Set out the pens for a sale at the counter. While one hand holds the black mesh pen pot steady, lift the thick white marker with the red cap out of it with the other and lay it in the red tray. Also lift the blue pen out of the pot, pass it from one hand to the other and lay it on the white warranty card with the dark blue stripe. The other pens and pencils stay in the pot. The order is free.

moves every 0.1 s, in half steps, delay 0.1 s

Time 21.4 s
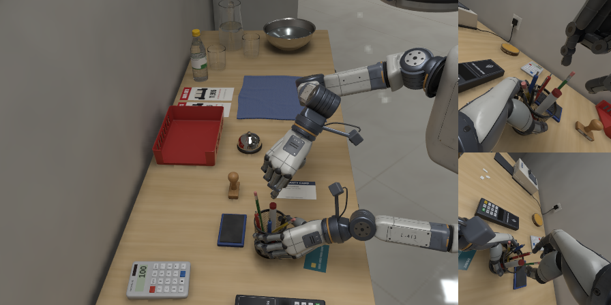C539 R521676431474596507443490418019t515523624i516570625m506544574r490540566l478539559e551658509 L516708431441543568576499565074t515495625i521407625m504405625r488407621l472407607e628683395

Lt501482499
hold
hold
hold
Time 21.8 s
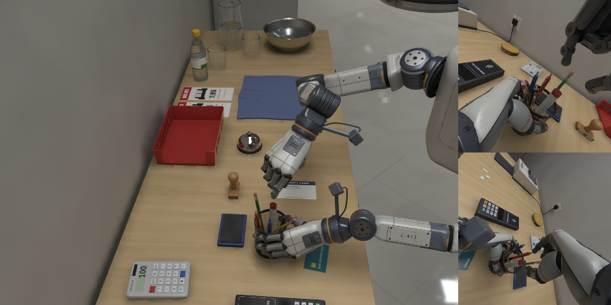C539 R521676431474596507443490418019t515523624i516570625m506544574r490540566l478539559e551658509 L516708431441543568576500565073t515495625i521407626m504406625r488407621l472409608e628683395

hold
hold
hold
hold
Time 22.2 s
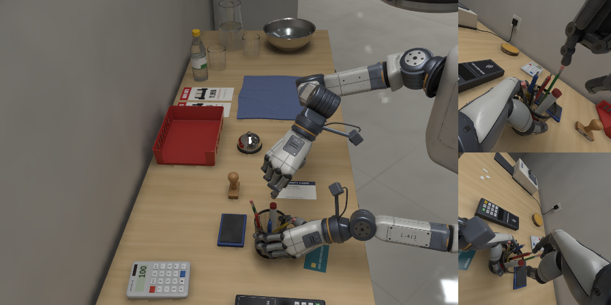C539 R521676431474596507443490418019t515523624i516570625m506544574r490540566l478539559e551658509 L516708431441543568576500565073t515495625i521407626m504406625r487407621l472409608e628683395

hold
hold
hold
hold
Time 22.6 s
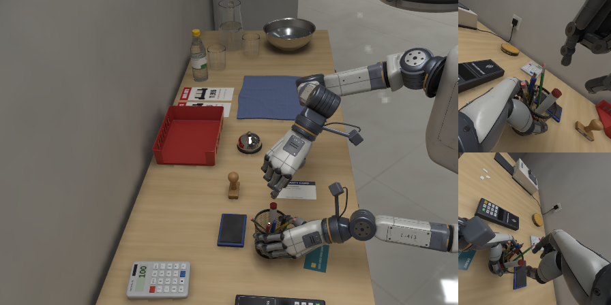C539 R521676431474596507443490418019t515523624i516570625m506544574r490540566l478539559e551658509 L516708431441543568576500565073t515495625i521407626m504406625r487407621l472409608e628683395

hold
hold
hold
hold
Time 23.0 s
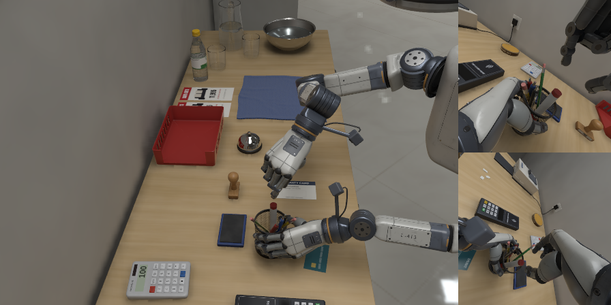C539 R521676431474596507443490418019t515523624i516570625m506544574r490540566l478539559e551658509 L516708431441543568576500565073t515495625i521407626m504406625r487407621l472409608e628683395

hold
hold
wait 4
R498516500
R496532501
